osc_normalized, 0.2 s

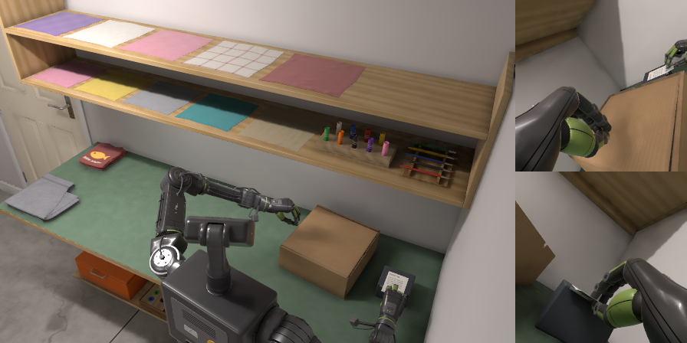R 599 -326 80, 87 12 -48, 47 8 88, 0, tips 15 42 123, 24 54 125, 6 54 125, -10 40 59, -21 40 53. L 592 98 208, 31 -43 -85, -52 68 -53, 0, tips 13 -42 123, 21 -50 125, 5 -50 125, -12 -51 122, -28 -53 109. Base. Camera -555 -539 1384, 66 47 -58, 58 -81 0

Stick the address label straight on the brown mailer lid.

[0.001, 0.001, 0.002, 0.000, 0.000, 0.000, 1.00, 0.000, 0.000, 0.000, 0.000, 0.000, 0.000, 0.000, 0.000, 0.000, 0.001, 0.006, -0.008, -0.002, 0.007, -0.012, 0.000, 0.000, 0.000, 0.000, 0.000, 0.000, 1.00, 0.000, 0.000, 0.000, 0.000, 0.000, 0.000, 0.000, 0.000, 0.000, 0.000, 0.000, 0.000, 0.000, 0.000, 0.000, 0.000, 0.000, 0.000]
